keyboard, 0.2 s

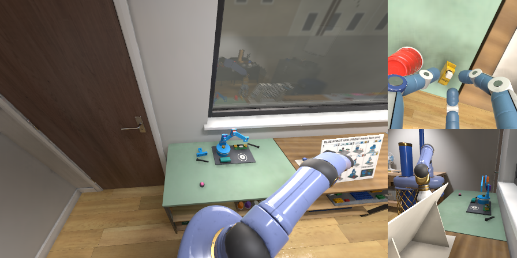R 695 769 385, 0 99 13, 100 1 -6, 28, tips 0 -28 146, 16 9 146, -16 10 147. Base. Camera 1622, 0 66 75, 100 0 0

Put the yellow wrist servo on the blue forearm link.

> d1 f9
